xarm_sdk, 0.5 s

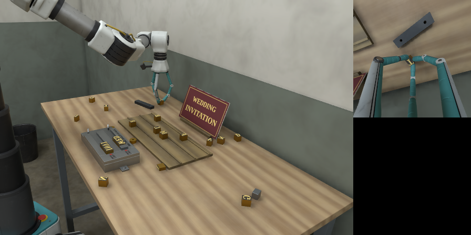R 629 -328 27, 0 0 -100, 96 27 0, 16, tips 0 -18 199, 7 4 197, -14 11 199. Base. Camera -489 -1112 529, 78 48 -40, 53 -85 3
arm.set_servo_cartesian([628.7, -328.2, 26.8, -179.8, 0.1, 105.7])
arm.set_gripper_position(77)
arm.move_thumb(0.0, -17.8, 199.2)
arm.move_index(6.5, 3.8, 196.7)
arm.move_middle(-13.7, 11.2, 199.1)
base.move(0.0, 0.0, 0.0)

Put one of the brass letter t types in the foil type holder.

arm.set_servo_cartesian([561.6, -375.9, 94.8, -178.4, -0.9, 103.1])
arm.set_gripper_position(4)
arm.move_thumb(0.0, -8.2, 196.7)
arm.move_index(3.5, 2.0, 196.1)
arm.move_middle(-5.6, 0.2, 195.8)
base.move(0.1, -0.1, 0.0)
